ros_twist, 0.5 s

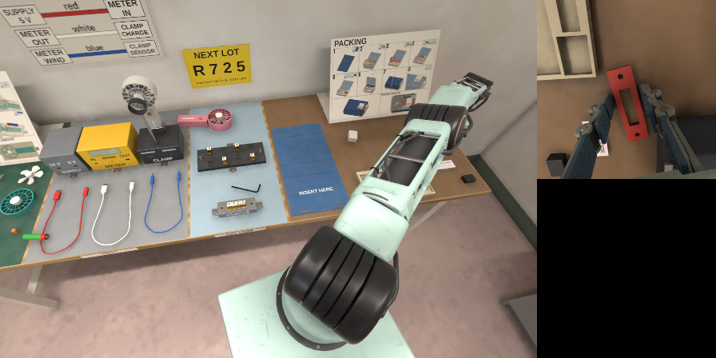R 357 -623 22, 0 -1 -100, 100 2 0, 41. Base. Camera -14 110 754, 52 -19 -83, -35 -94 0

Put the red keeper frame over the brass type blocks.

twist: {linear: {x: 0.001, y: -0.001, z: -0.002}, angular: {x: 0.00, y: -0.01, z: 0.00}}
gripper: {position: 0.000}
cmd_vel: {linear: {x: 0.000, y: 0.001}, angular: {z: 0.000}}
